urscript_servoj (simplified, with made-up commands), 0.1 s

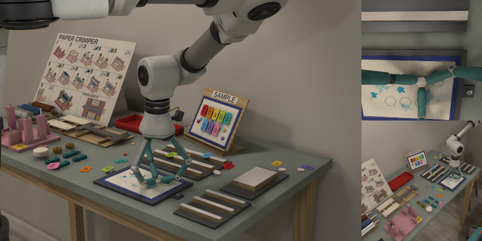R joints 92 23 -125 96 -93 54 11, 446 -32 -11, 2 4 -100, -45 -89 -4, 16, tips 0 -14 166, 13 7 167, -12 7 167. Torso joints 451. Base. Camera -344 -830 510, 71 64 -29, 67 -74 0
servoj([1.6029, 0.4083, -2.1773, 1.6810, -1.6294, 0.9369, 0.1844])
rq_move(232)
set_thumb([0.000, -0.014, 0.166])
set_index([0.013, 0.007, 0.167])
set_middle([-0.012, 0.007, 0.167])
set_torso([0.451])
set_base([0.000, 0.000, 0.0000])

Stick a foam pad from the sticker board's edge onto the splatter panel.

rq_move(228)
set_thumb([0.000, -0.016, 0.167])
set_index([0.014, 0.008, 0.168])
set_middle([-0.014, 0.007, 0.168])
